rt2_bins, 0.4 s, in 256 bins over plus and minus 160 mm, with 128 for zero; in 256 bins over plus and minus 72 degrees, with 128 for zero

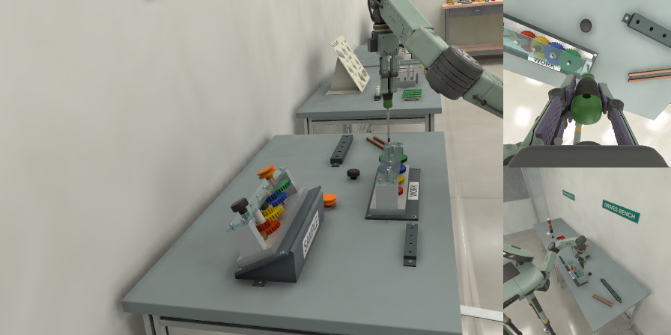R 589 -155 270, 0 0 -100, 9 -100 0, 33. Base. Camera 915 1337 568, 5 -95 -32, -99 -2 -11

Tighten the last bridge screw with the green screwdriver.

0 129 124 128 128 128 46 254 128 128 128
